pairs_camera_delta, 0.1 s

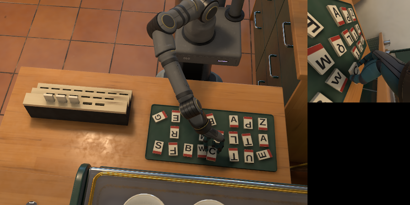R 221 178 1390, -6 80 60, 98 15 -10, 18, tips 12 18 104, 12 60 106, 6 37 55. Base. Camera 1334, -1 -51 -86

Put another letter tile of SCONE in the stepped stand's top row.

position x=-35 y=-10 z=-26 rotation rx=+5.6 ry=+10.9 rz=+13.3 grip=-15 thumb thumb_x=+1 thumb_y=+8 thumb_z=-1 index index_x=+1 index_y=-8 index_z=-2 middle middle_x=+0 middle_y=+1 middle_z=-1 | base forward=+0 left=+0 turn_left=+0.0
